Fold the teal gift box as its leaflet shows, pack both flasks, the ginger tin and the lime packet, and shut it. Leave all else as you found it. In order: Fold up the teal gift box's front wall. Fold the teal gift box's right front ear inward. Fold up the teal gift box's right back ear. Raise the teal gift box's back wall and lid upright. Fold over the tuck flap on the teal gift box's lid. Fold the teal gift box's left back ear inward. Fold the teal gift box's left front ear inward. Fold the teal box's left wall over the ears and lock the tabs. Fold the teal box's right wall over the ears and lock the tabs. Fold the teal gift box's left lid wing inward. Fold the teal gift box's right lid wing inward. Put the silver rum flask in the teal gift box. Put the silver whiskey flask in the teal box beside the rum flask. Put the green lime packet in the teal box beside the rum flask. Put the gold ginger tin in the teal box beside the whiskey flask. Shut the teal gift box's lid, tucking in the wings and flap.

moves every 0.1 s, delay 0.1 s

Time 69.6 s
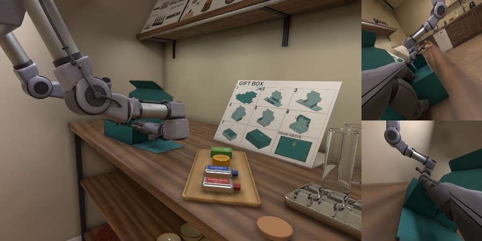C510 R466563481455579541455440567029t556604574i530643597m505653602r480645597l456621586e445509398 L426556524516594470431532564005t514465623i521447625m505445623r488441621l469441610e355506493

Ll500505499
Rl503488512 L497501500497498501500t503477490l500505499
R494516493l503488512 L500502500495501513500t503479492i499513494m500503499r500502500l500504499
R495513492 L503503499492504525500t503481493m500502499l500504499
R497510492 L502507498490504527500t503483494i499513494l499503499
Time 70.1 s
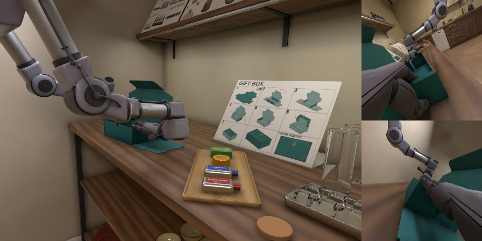C510 R466563481455580540456441567029t555604574i530643597m505653602r480645597l456622585e445509398 L426556524503595467429525566004t514464623i521446625m505444623r488443621l470441609e359505494

R497506493 L499510496489503523500t502484495i499512495r500501500l499502500
R497499494t501499501 L496512494491501515500t502485495l499500500
R499492494494499502500l503488511 L494515493494500508500t502483494i499511496m500501500r500501500
R512489486493498496500t499501500l503490508 L493517492495499506500
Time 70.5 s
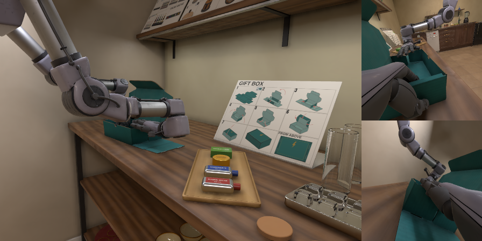C510 R466560480455581538456442569030t557603575i530643597m505653602r480645597l457615593e444509397 L426556524479589459427513567005t515465623i521446625m505444623r488444621l470443609e375494501

R527486479492498489500l501496503 L492517491t502484494i499511495r500501500
R534486474492497486500l499505496 L492517490i499511495
R533489471491497485500t499501499l498510491 Lr500502499l500499500
R484507504502501506500l498510491 L498502495499500500500
